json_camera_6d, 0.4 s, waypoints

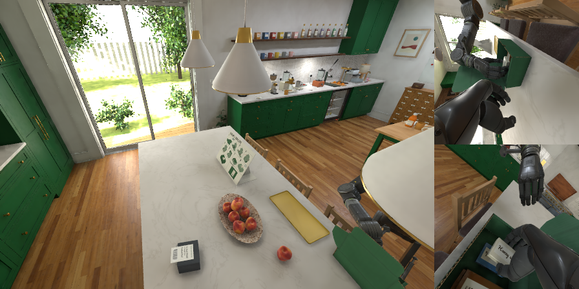R 750 601 850, 1 85 53, 33 50 -80, 43, tips 15 18 124, 21 76 126, 4 75 125, -13 74 122, -28 71 109. L 829 657 662, -66 74 14, 37 48 -79, 31, tips 15 -24 125, 21 -70 126, 4 -70 125, -13 -70 122, -27 -72 109. Base. Camera 1042, -1 -85 -53
{"right": {"position": [0.750, 0.601, 0.850], "rotation": [0.943, -0.189, 0.276, 0.334, 0.497, -0.801], "gripper": 0.043, "thumb": [0.015, 0.018, 0.124], "index": [0.021, 0.076, 0.126], "middle": [0.004, 0.075, 0.125], "ring": [-0.013, 0.074, 0.122], "little": [-0.028, 0.071, 0.109]}, "left": {"position": [0.829, 0.657, 0.662], "rotation": [0.651, 0.474, 0.593, 0.373, 0.481, -0.794], "gripper": 0.031, "thumb": [0.015, -0.024, 0.125], "index": [0.021, -0.070, 0.126], "middle": [0.004, -0.070, 0.125], "ring": [-0.013, -0.070, 0.122], "little": [-0.027, -0.072, 0.109]}, "base": [0.000, 0.000, 0.000]}

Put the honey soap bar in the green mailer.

{"right": {"position": [0.750, 0.636, 0.873], "rotation": [0.942, -0.192, 0.275, 0.335, 0.494, -0.803], "gripper": 0.028, "thumb": [0.014, 0.040, 0.119], "index": [0.021, 0.064, 0.123], "middle": [0.004, 0.068, 0.124], "ring": [-0.012, 0.071, 0.121], "little": [-0.028, 0.071, 0.109]}, "left": {"position": [0.828, 0.657, 0.663], "rotation": [0.652, 0.475, 0.592, 0.373, 0.479, -0.795], "gripper": 0.031, "thumb": [0.015, -0.024, 0.125], "index": [0.021, -0.070, 0.126], "middle": [0.004, -0.070, 0.125], "ring": [-0.013, -0.070, 0.122], "little": [-0.027, -0.072, 0.109]}, "base": [0.000, 0.000, 0.000]}
